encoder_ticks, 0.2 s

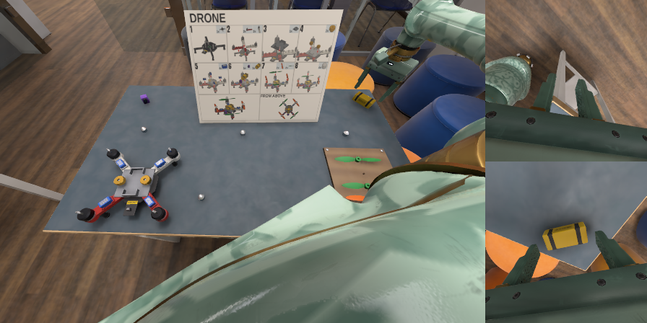R joints 103 87 -101 64 125 -100 -93, 381 -688 51, 0 0 -100, 98 19 0, 86. L joints 75 82 -56 94 130 -124 -34, 437 519 121, 0 0 -100, 100 3 0, 31. Torso joints 278. Base. Head -29 60. Camera 149 -32 436, 44 -24 -87, -48 -88 0
3219,3035,900,2779,3466,911,993,86,2904,2976,1411,3121,3529,641,1664,31,278,0,0,2048,1724,2732

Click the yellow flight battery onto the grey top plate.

3191,3029,888,2773,3462,959,969,86,2904,2977,1411,3121,3529,641,1664,31,278,0,0,2048,1725,2732
